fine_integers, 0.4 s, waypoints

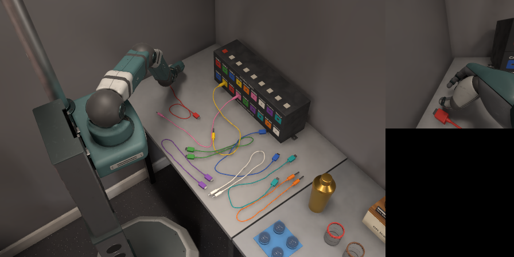R 500 570 51, -6 75 -66, 100 8 0, 17, tips 15 24 125, 15 70 125, 6 44 74. Base. Camera -37 -884 1497, 24 57 -78, 89 -46 -6
49954,57037,5142,-16375,-17705,-7463,1728,1502,2432,12458,1530,6956,12549,623,4366,7427,0,0,0

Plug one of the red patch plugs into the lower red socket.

46610,57031,2537,-16035,-17959,-7284,1745,1517,2427,12477,1527,6970,12549,616,4368,7469,-2,0,1
